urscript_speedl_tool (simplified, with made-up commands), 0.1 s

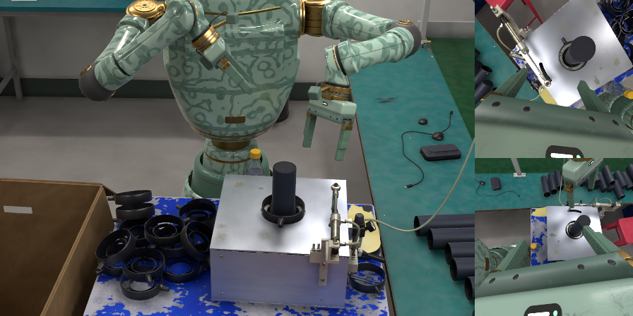R 14 786 1666, 66 73 -14, 3 -21 -98, 110. L 196 895 1527, -18 93 -30, -59 14 79, 100. Camera 1222, 0 52 86, 100 0 0

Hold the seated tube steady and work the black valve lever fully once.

right: speedl(in_tool([-0.022, 0.089, 0.095, -0.09, -0.37, 0.58]), a=5)
right: rq_move(0)
left: speedl(in_tool([-0.094, -0.087, 0.028, -0.02, 0.00, 0.69]), a=5)
left: rq_move(35)
